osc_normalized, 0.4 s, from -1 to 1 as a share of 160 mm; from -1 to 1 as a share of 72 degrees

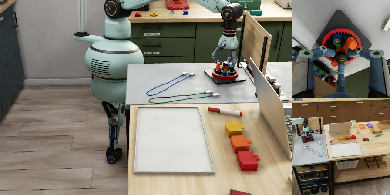R -198 -662 942, 0 0 -100, 63 77 0, 34, tips 0 -25 132, 21 13 132, -21 13 132. Base. Camera -1771 -955 1621, 80 36 -48, 41 -91 0

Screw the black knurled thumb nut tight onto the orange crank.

[0.000, 0.000, 0.000, 0.000, 0.000, -0.006, 0.68, 0.000, 0.036, 0.000, -0.032, -0.020, 0.001, 0.031, -0.023, 0.001, 0.000, 0.000, 0.000]
